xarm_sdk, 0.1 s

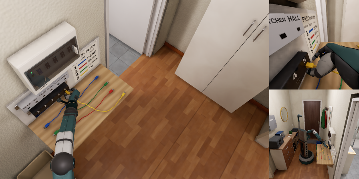R 21 -806 125, 49 -62 -61, -79 -61 -2, 20, tips 15 22 124, 17 71 125, 7 43 69. Base. Camera -137 -113 1373, -20 -45 -87, -97 23 11
arm.set_servo_cartesian([20.5, -806.2, 125.2, -178.3, -52.1, -53.6])
arm.set_gripper_position(173)
arm.move_thumb(14.8, 22.5, 123.9)
arm.move_index(16.9, 71.2, 125.1)
arm.move_middle(6.5, 42.8, 68.9)
base.move(0.0, 0.0, 0.0)

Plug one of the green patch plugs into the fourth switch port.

arm.set_servo_cartesian([8.3, -770.1, 150.2, -178.6, -52.8, -54.4])
arm.set_gripper_position(186)
arm.move_thumb(15.4, 21.1, 123.9)
arm.move_index(15.3, 71.0, 125.7)
arm.move_middle(6.5, 43.8, 73.9)
